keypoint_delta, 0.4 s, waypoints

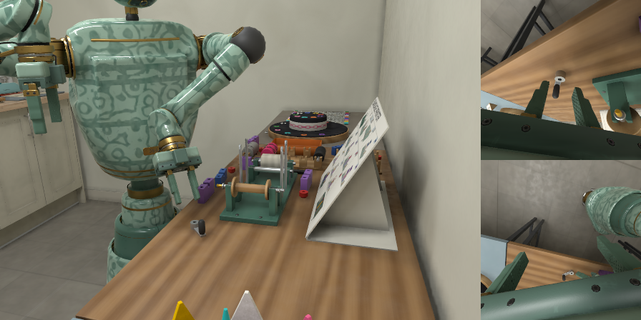R -403 143 752, 0 100 0, -21 0 98, 110. L -141 358 840, 28 82 -50, 88 -1 48, 38. Base. Camera 424, -1 30 95, 100 3 0

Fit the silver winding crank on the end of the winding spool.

R500500500 L522549463500499497500497497
